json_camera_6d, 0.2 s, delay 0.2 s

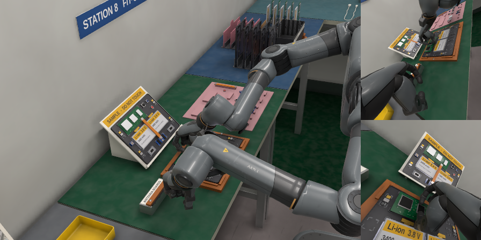R 27 109 1415, 5 85 53, -82 -28 51, 8, tips 17 28 108, 25 62 109, 6 45 64, -14 43 57. L 8 218 1143, 5 84 54, 42 47 -78, 9, tips 17 -28 107, 26 -64 109, 6 -44 74, -13 -40 66. Base. Camera 869, -5 -85 -53
{"right": {"position": [0.027, 0.109, 1.415], "rotation": [-0.575, 0.458, -0.678, -0.817, -0.275, 0.507], "gripper": 0.008, "thumb": [0.017, 0.028, 0.108], "index": [0.025, 0.062, 0.109], "middle": [0.006, 0.045, 0.064], "ring": [-0.014, 0.043, 0.057]}, "left": {"position": [0.008, 0.218, 1.143], "rotation": [0.907, -0.265, 0.327, 0.417, 0.470, -0.778], "gripper": 0.009, "thumb": [0.017, -0.028, 0.107], "index": [0.026, -0.064, 0.109], "middle": [0.006, -0.044, 0.074], "ring": [-0.013, -0.040, 0.066]}, "base": [0.000, 0.000, 0.000]}

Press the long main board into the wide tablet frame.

{"right": {"position": [0.028, 0.117, 1.419], "rotation": [-0.581, 0.453, -0.676, -0.812, -0.273, 0.516], "gripper": 0.000, "thumb": [0.019, 0.041, 0.103], "index": [0.024, 0.050, 0.103], "middle": [0.006, 0.045, 0.064], "ring": [-0.013, 0.042, 0.057]}, "left": {"position": [0.008, 0.218, 1.143], "rotation": [0.907, -0.264, 0.327, 0.417, 0.471, -0.778], "gripper": 0.010, "thumb": [0.017, -0.028, 0.107], "index": [0.026, -0.064, 0.109], "middle": [0.006, -0.044, 0.075], "ring": [-0.013, -0.040, 0.066]}, "base": [0.000, 0.000, 0.000]}
